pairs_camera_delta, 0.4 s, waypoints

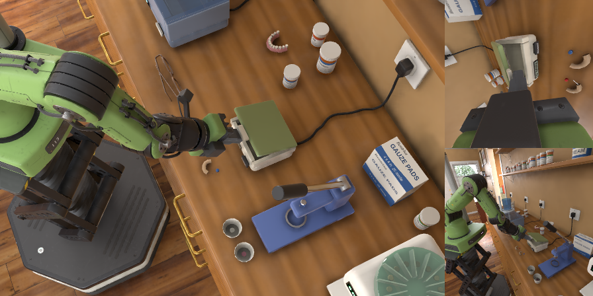R 31 -27 1164, 65 0 76, -65 53 55, 0. Camera 2010, -1 -38 -93

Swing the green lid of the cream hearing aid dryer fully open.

position x=+36 y=-36 z=-46 rotation rx=+0.3 ry=+0.2 rz=+0.4
